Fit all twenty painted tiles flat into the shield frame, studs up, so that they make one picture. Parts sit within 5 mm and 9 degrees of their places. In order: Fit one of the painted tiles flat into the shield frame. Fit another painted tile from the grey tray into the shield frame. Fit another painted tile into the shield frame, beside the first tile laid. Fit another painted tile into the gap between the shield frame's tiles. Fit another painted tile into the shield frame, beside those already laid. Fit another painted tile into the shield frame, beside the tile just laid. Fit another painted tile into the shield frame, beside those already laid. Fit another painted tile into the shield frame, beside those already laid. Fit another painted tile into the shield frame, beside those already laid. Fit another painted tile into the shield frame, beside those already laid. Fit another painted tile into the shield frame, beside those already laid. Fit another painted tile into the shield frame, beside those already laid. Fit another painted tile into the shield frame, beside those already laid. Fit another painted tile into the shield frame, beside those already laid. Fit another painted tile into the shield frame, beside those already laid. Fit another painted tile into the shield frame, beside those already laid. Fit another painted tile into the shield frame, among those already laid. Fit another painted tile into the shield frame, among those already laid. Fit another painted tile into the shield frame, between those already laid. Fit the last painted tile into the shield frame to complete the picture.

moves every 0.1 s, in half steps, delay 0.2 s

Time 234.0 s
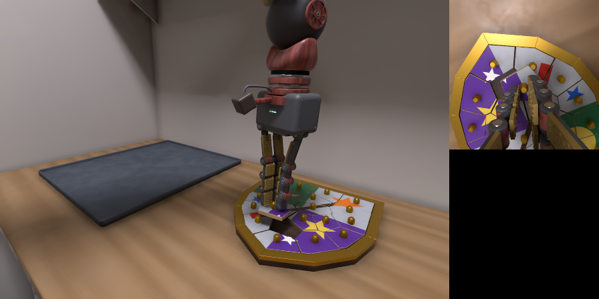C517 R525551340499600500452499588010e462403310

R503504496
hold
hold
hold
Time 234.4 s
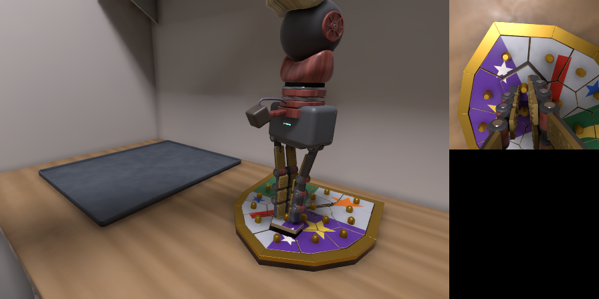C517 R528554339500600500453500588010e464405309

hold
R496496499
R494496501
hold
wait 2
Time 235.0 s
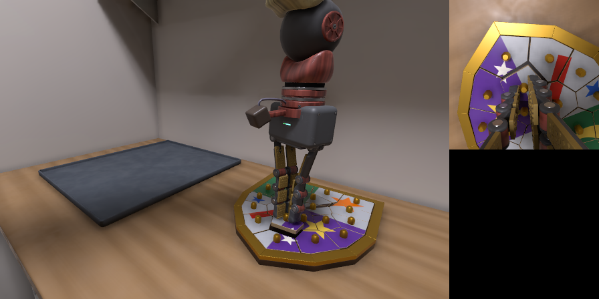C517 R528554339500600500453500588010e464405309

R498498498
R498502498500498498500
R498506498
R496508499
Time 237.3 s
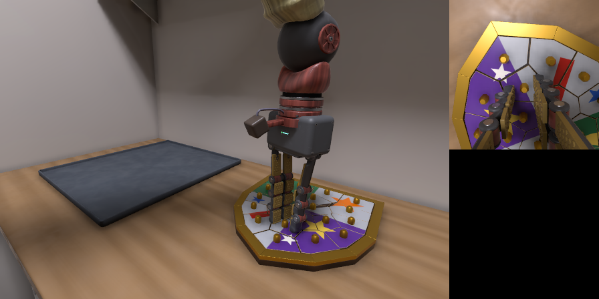C517 R528557339500600500452500588024e465407310

R494470499500500500540
R492448498500500500540
R480424496500500498540
R466406495500500500540
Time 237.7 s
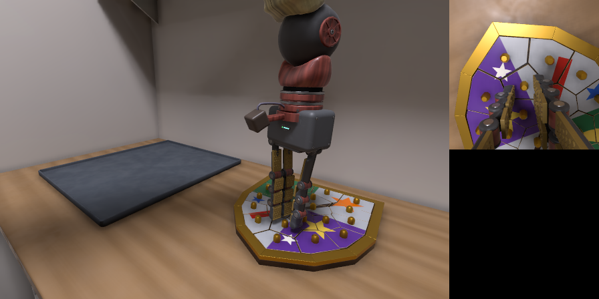C517 R527554339500600500452500588024e464406310

R450400494500500500540
R442404493500500502540
R440422492500500502540
R446440494500500502540
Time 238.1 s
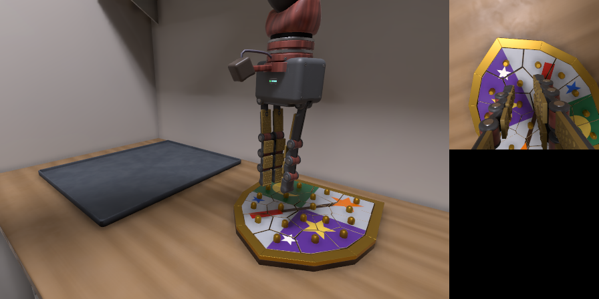C517 R519534338501600500452500588029e452388305

R458462496500500502540
R474478497500500502540
R486490497500500502540
R494494499500500502540
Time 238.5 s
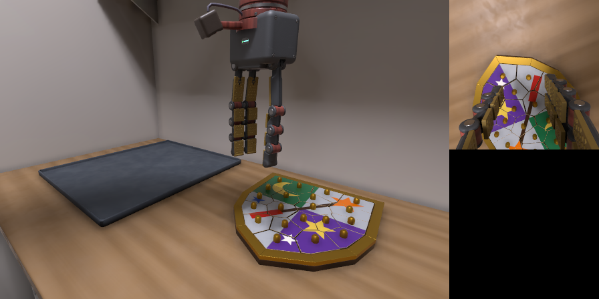C517 R511525337501600500452500588062e444380303

R498494500500500500540
R498496500500500500540
R496496499500500500540
R496496499500500500534
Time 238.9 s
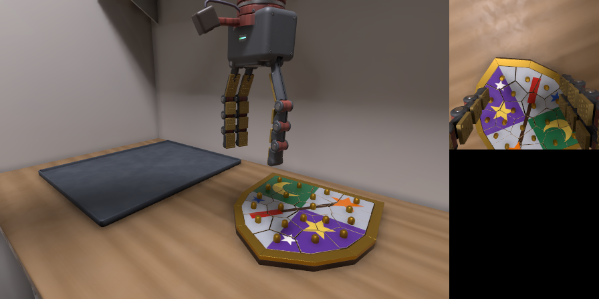C517 R510525337500600500452500588098e444380303

hold
hold
hold
hold
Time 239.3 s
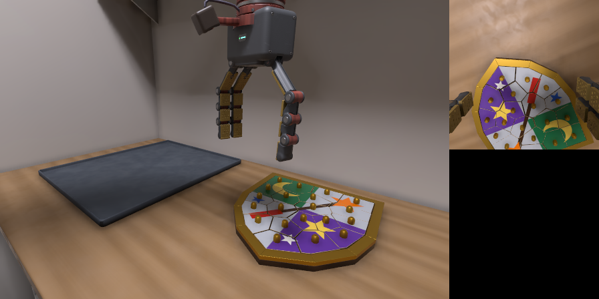C517 R510525337500600500452500588132e444380303

hold
hold
hold
hold
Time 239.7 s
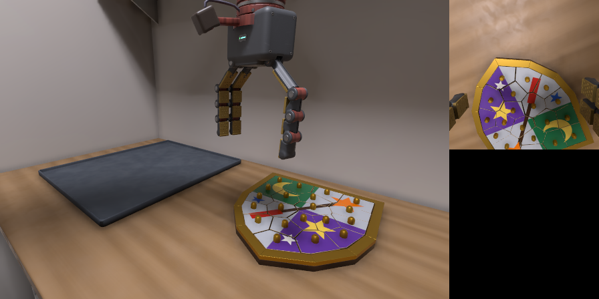C517 R510525337500600500452500588132e444380303

hold
hold
hold
hold
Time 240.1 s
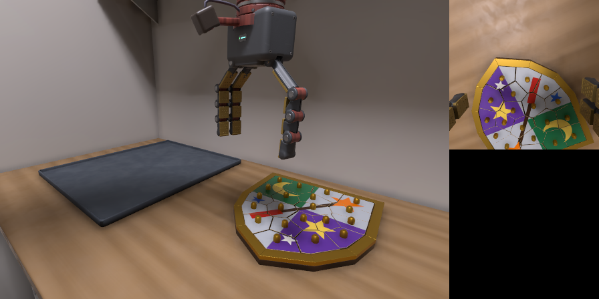C517 R510525337500600500452500588132e444380303

done
